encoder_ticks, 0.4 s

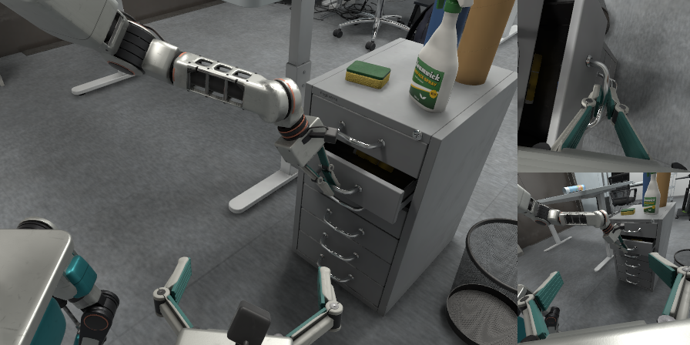R joints 39 31 -23 111 -101 69 -84, 554 -57 287, 11 97 -22, 99 -10 3, 144. L joints 51 39 -35 85 47 -66 -3, 726 399 34, 51 2 -86, -65 -66 -39, 12. Torso joints 102. Camera 558 -367 670, 0 79 -62, 100 1 1
2496,2405,1789,3316,901,2838,1092,144,2623,2491,1648,3010,2579,1297,2019,12,102

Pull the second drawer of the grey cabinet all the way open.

2495,2405,1789,3317,901,2838,1092,144,2567,2489,1647,3113,2549,1234,2105,0,102
